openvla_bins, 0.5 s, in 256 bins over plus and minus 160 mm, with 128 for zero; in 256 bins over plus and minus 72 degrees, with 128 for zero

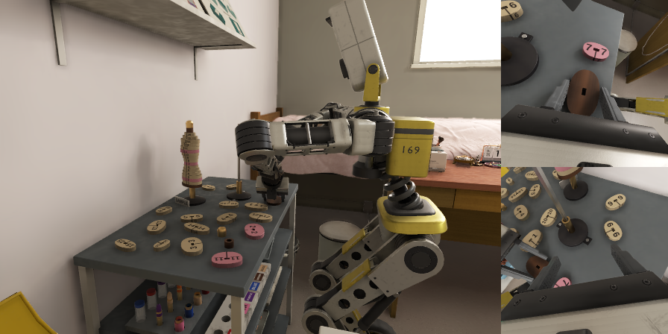R 40 11 1278, -62 76 -17, -47 -20 86, 95. L 89 117 1157, 12 53 84, 98 4 -17, 56. Base. Camera 391, 0 -97 -23

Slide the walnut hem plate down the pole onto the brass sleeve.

128 128 128 128 128 128 219 127 91 120 128 129 128 125 128 128 128
